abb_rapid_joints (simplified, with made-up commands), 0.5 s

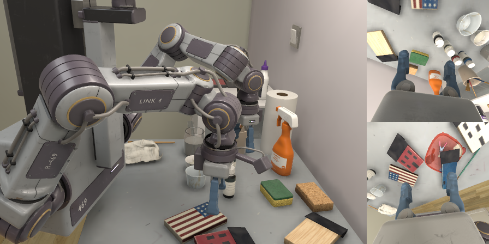R joints 152 3 52 92 54 -61 -3, 364 -55 982, 0 0 -100, 0 -100 0, 72. L joints 152 25 38 96 70 -51 -1, 387 238 964, 0 0 -100, -57 82 0, 72. Torso joints 413. Base. Camera 435 -614 1381, -23 89 -40, 97 25 2
T_ROB_R: MoveAbsJ [152.1,2.6,51.8,91.7,54.1,-60.9,-2.6], v10, fine, tool0;
T_ROB_R: g_MoveTo 72.0;
T_ROB_L: MoveAbsJ [152.0,25.5,38.3,96.3,69.8,-51.2,-0.8], v10, fine, tool0;
T_ROB_L: g_MoveTo 72.0;
Set_torso [412.8];
Set_base [0.0,0.0,0.0];

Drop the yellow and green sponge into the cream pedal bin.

T_ROB_R: MoveAbsJ [152.2,2.5,51.8,91.6,54.1,-61.1,-2.7], v10, fine, tool0;
T_ROB_L: MoveAbsJ [147.1,21.3,34.0,84.3,70.4,-53.6,15.3], v100, fine, tool0;
Set_torso [411.9];
Set_base [-0.1,0.0,0.0];
